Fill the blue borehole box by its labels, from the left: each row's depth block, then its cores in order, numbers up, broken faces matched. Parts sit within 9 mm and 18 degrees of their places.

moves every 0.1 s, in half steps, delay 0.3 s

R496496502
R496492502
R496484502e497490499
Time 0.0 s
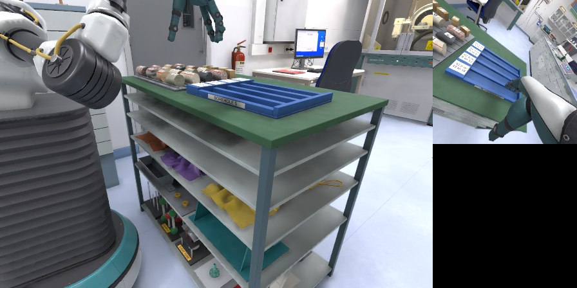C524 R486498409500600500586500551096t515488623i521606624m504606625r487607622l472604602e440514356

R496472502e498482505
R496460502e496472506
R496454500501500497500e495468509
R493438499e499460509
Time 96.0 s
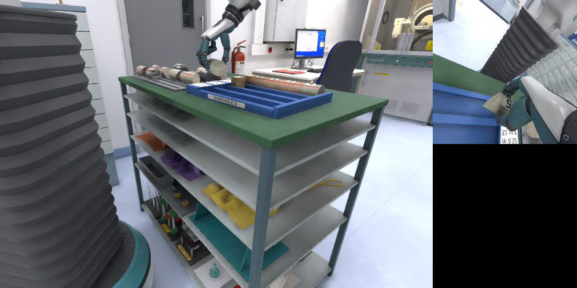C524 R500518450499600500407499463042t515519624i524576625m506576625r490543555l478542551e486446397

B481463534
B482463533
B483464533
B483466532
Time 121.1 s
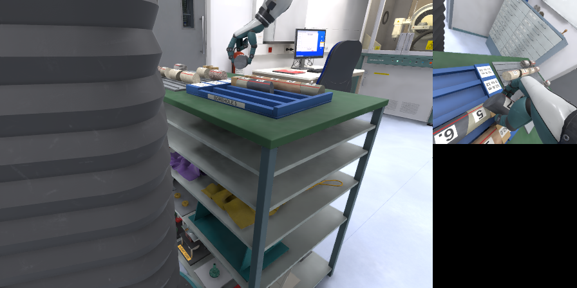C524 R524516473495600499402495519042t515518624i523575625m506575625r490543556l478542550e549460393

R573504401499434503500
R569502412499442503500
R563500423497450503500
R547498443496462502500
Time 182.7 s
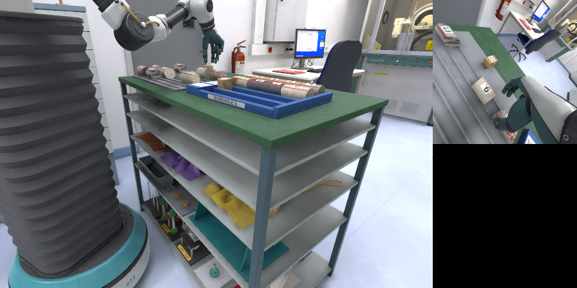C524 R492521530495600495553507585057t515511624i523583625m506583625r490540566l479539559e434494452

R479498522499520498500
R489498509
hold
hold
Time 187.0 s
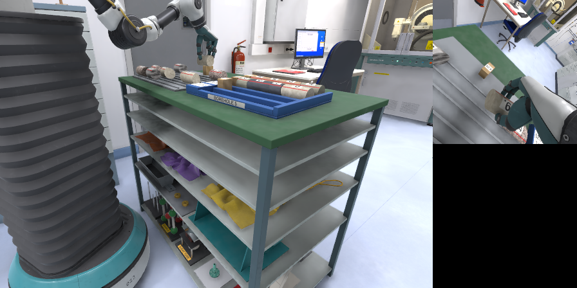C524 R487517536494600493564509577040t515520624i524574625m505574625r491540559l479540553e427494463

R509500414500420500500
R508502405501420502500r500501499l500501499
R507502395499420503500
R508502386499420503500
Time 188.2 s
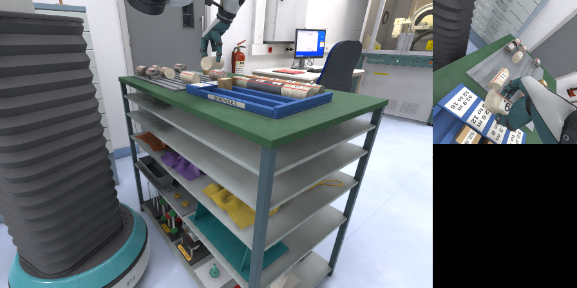C524 R497516479507599493424510564040t515520624i524574625m506574625r490542556l478542551e458469413

R508500392501438502500
R507498408499446503500
R504496433498460501500
R501496456498472501500
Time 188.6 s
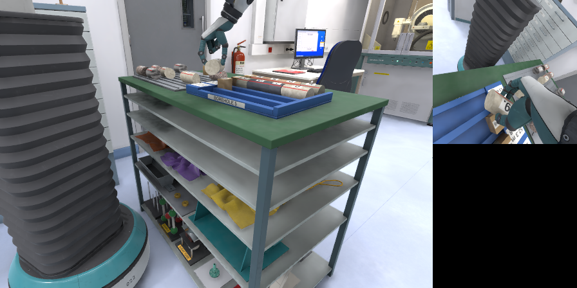C524 R499517456510600498403510523040t515520624i524574625m506574625r490542556l478542551e460457403

R499494477498486501500
hold
hold
hold
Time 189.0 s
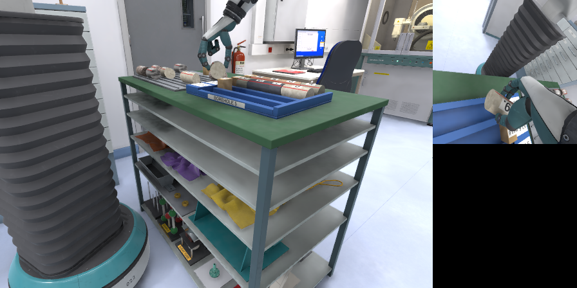C524 R501518442509600501401509494040t515520624i524574625m506574625r490542556l478542551e461450398

hold
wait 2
R496496502
hold
hold
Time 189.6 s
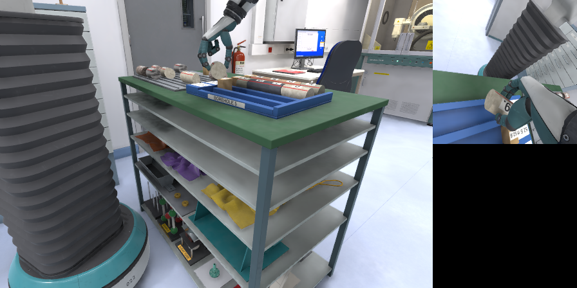C524 R501518441509600500401509491040t515520624i524574625m506574625r490542556l478542551e461449398

R496494500
hold
hold
B498499502
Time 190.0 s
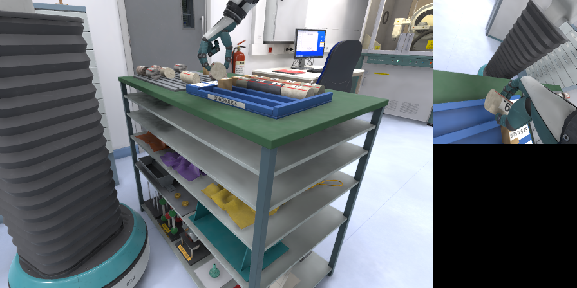C524 R501518441508600500401508491040t515520624i524574625m506574625r490542556l478542551e461450398

B495496506
B491493511
B488490516
B484487520
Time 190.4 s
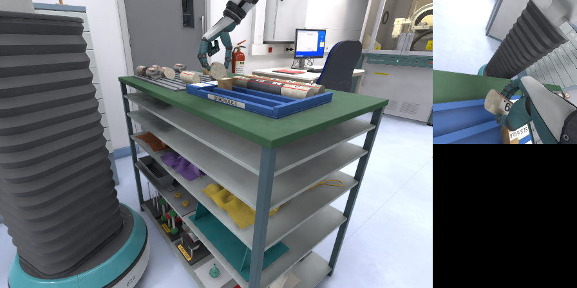C524 R500518442509600500401509491040t515520624i524574625m506574625r490542556l478542551e461450398

B480484524
B478482528
B475480532
B473478534
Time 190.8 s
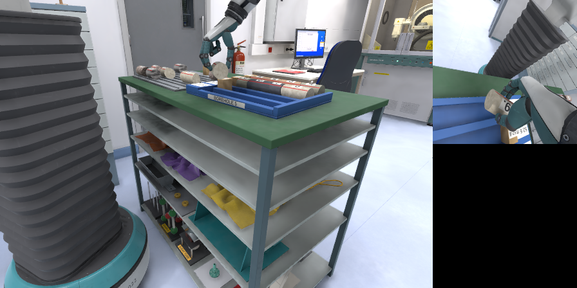C524 R502518442508600501401508486040t515520624i524574625m506574625r490542556l478542551e465450397

B471476537
B469475540
B467473542
B466472543
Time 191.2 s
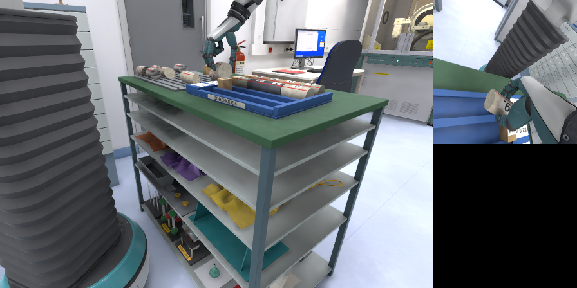C524 R505518443508600501403509477040t515520624i524574625m506574625r490542556l478542551e472450395

B466471543
B465471544
B465471544
B466472544
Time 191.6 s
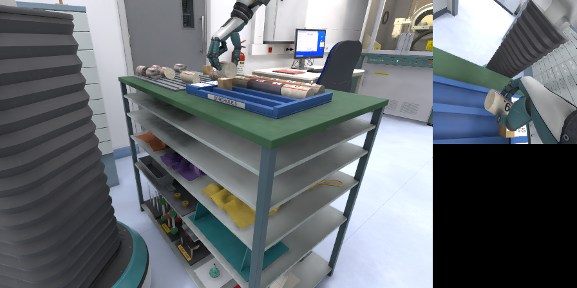C524 R509518445508600502407509465040t515520624i524574625m506574625r490542556l478542551e481450393

B467472543
B468473542
B469474539
B471476537
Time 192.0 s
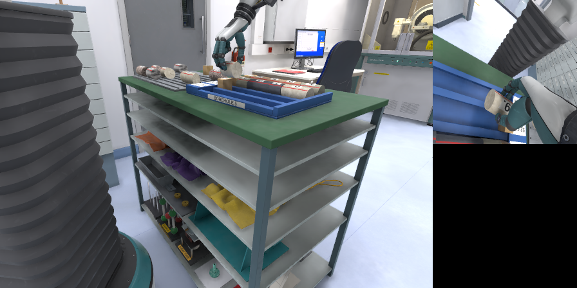C524 R512518448508600504412509453040t515520624i524574625m506574625r490542556l478542551e492450393

B473478534
B475480531
B478483527
B482486524
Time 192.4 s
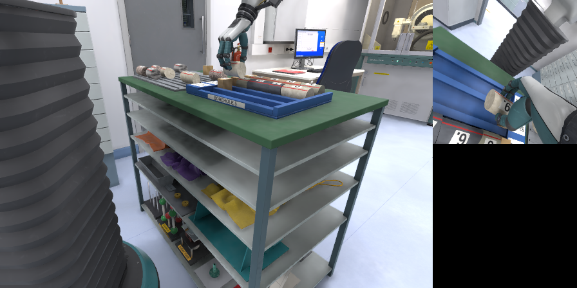C524 R515518450507600505418509443040t515520624i524574625m506574625r490542556l478542551e502450394

B485488520
B488490515
B492493510
B496497506
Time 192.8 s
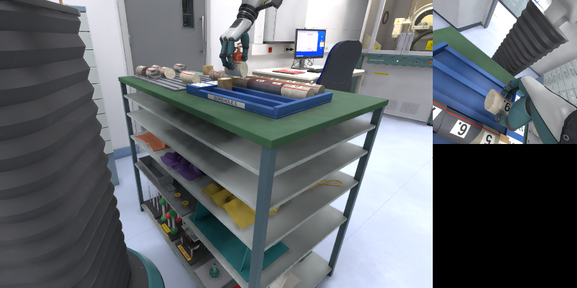C524 R517518452507600505423509437040t515520624i524574625m506574625r490542556l478542551e508450395

hold
hold
hold
Rt504534489i497481495m500483494r500501500
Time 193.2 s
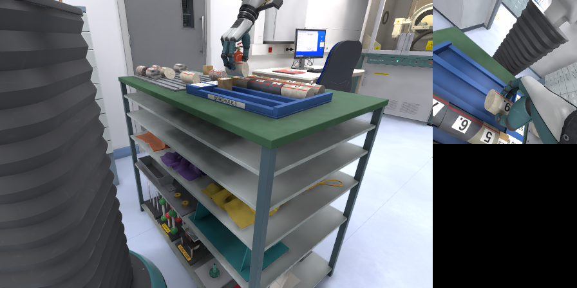C524 R518518453507600505424508435040t515520624i524574625m506574625r490542556l478542551e511450396

hold
hold
hold
hold
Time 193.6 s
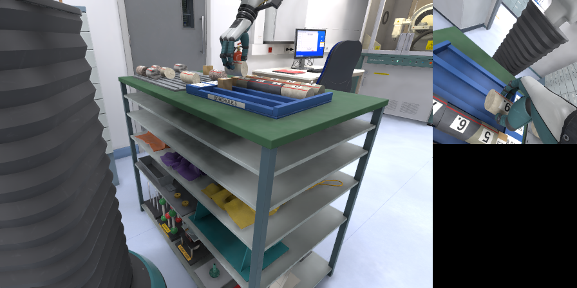C524 R517518454507600505425509435040t515520624i523574625m506574625r490543556l478542551e511450396

R491502495499498498500
R489514494499494498500
R488532492499494498500
R491544495499496498500
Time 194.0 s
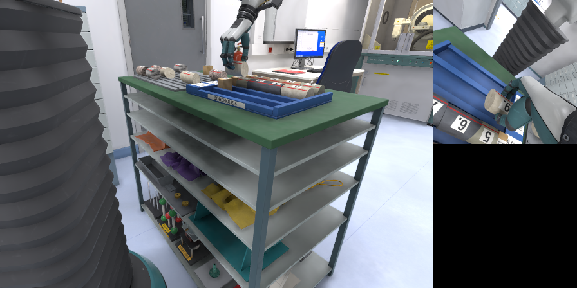C524 R517518454507600505425509435039t516519624i523574625m506574625r490543556l478542551e511450396

R492548497
R494542501
R494534502
R493526503500498500500
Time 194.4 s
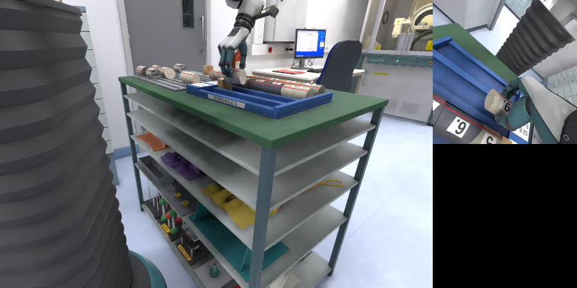C524 R516525453508600505427509433039t516519624i523574625m506574625r490543556l478542551e509456395

R493516503
R494508502
R496502500t501534489i499482496m500485495
hold
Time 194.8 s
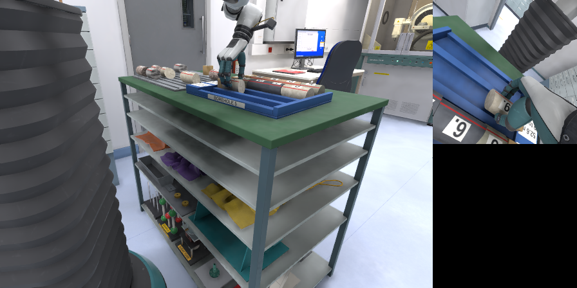C524 R515533453507600505427509432039t517519624i523574625m506574625r490543556l478542551e504466397

hold
R497502497t500518496i499491498m500492498
Rt501500500i499500500m500499500
Rt500498500i499502500m500502500
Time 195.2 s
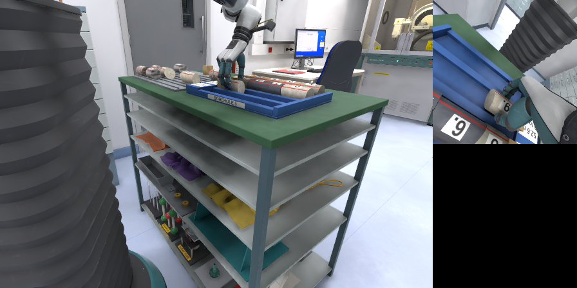C524 R515533454508600505427509432039t517519624i523574625m506573625r490543556l478542551e503468398

Rt500497500i500504500m500504500
Rt499495500i500506500m500506500r500499502l500499501
Rt499496500i501504500r500500504l501497503
Rt498499500i501501500m500502500r500499503l500499504
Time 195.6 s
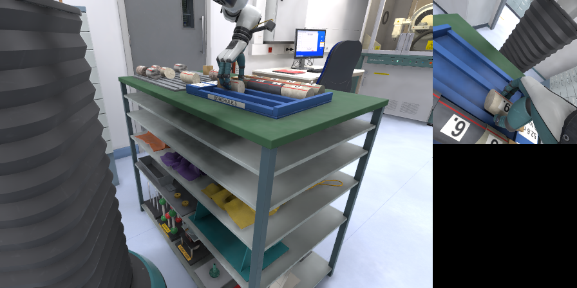C524 R515534454508600505427509432044t517516624i523576625m506575625r490543556l478542551e503468398

Rt499501500r500498506l500499503
R497486499t499502500l500501504
R497468499r500499505l501499504
R492448508500508500500r500500502l501499504
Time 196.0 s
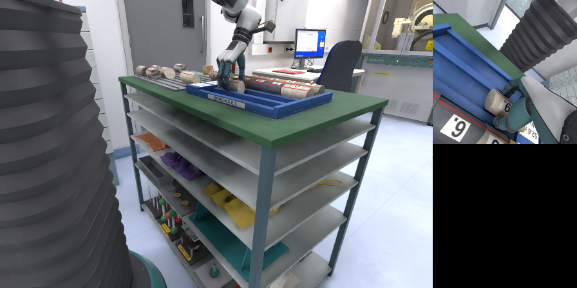C524 R515534454507600505427509432053t516512624i524580625m506580625r490542560l478540554e503468398

R481432521502520499500r500500502
R462436544503540497500
R442452568503560497500
R428472587502574499500
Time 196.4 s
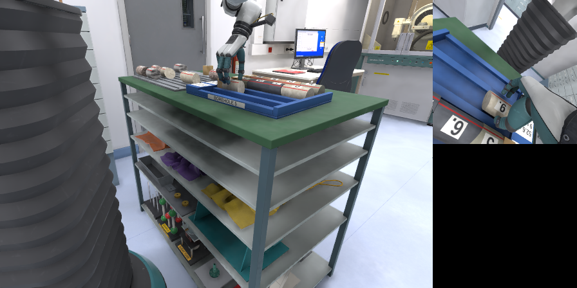C524 R514528454508600504425509434051t515514624i524580625m506580625r490540565l479539559e505464397

R421486595499580503500
R421492596500580504500
R423496596500578504500
R423498596499580503500
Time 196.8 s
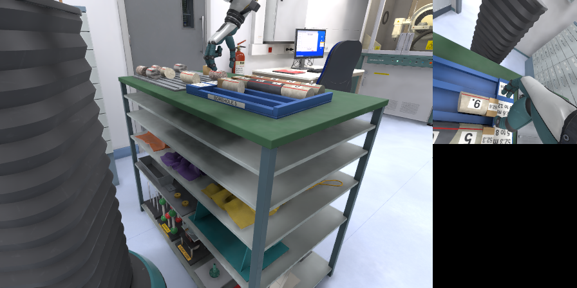C524 R504520468511599502406511469051t515514624i524580625m506580625r490540566l479539560e505462400

R424500597499580503500
R429502598500580500500
R435504597502580499500
R440504595504582498500
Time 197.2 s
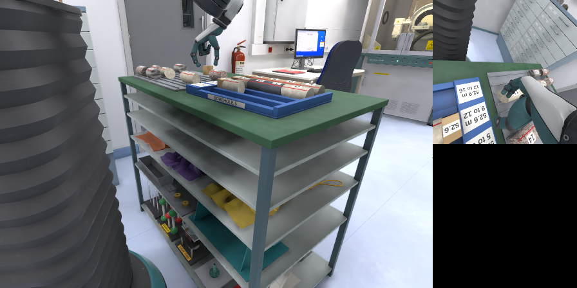C524 R489520486507600495402508520051t515514624i524580625m506580625r490540566l479539560e497472408

R448502592506580498500
R452500586506580498500
R456498580506580498500
R458496574506582498500
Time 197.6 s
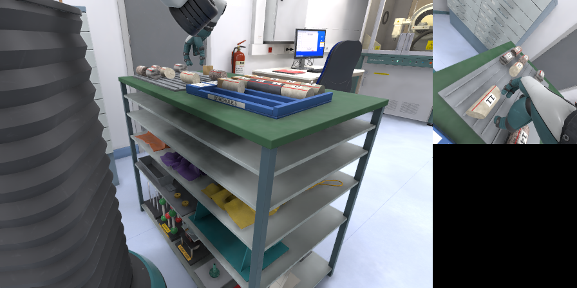C524 R477521505504600493426508567051t515514624i524580625m506580625r490540566l479539560e484481415

R460494569506582498500
R459494561503582497500
R458494555501582497500
R453498548499580498500
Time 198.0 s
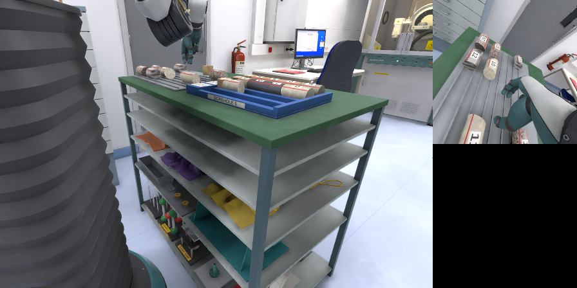C524 R468520520500600494470505595051t515514624i524580625m506580625r490540566l479539560e468489423

R448502542499582498500
R440504537499580498500
R432506533500578496500
R427506529501570493500
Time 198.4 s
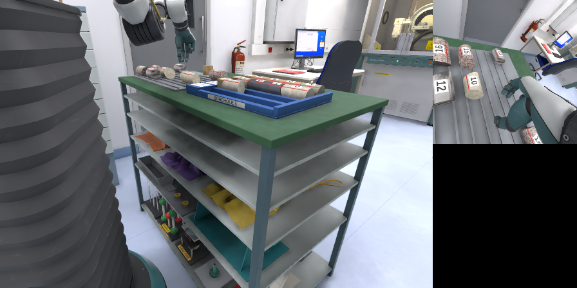C524 R460520531497600495523505597051t515514624i524580625m506580625r490540566l479539560e448490432

R431504521503560492500
R443500514503544492500
R459498506504528494500
R475498502503516497500
